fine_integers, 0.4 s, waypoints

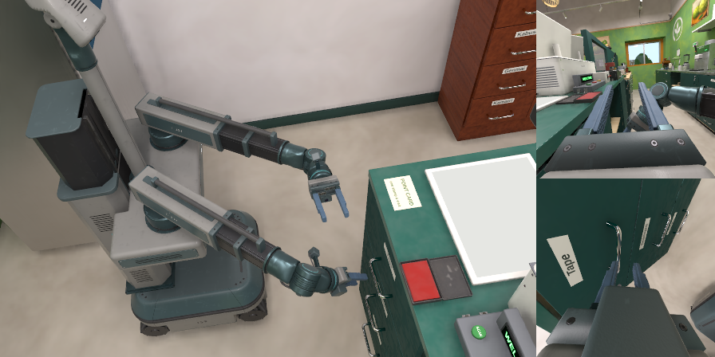R 585 -462 113, 65 25 -72, -75 0 -67, 27. L 534 -382 342, 6 -97 24, -100 -6 0, 46. Camera 398 -1058 1373, -1 63 -78, 99 -11 -11
58468,-46165,11277,-17934,16293,-4363,2684,53359,-38197,34154,10675,-10076,13628,4645

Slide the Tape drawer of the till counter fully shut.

54673,-46246,11464,-17842,16233,-4448,4469,53358,-38223,34142,10681,-10083,13632,4645
